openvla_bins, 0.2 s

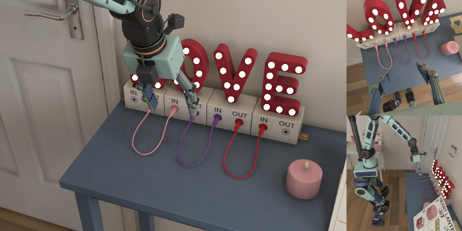R -2 -24 1034, 22 57 79, 92 14 -36, 80. Camera 817, -3 -78 -62

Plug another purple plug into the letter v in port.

done
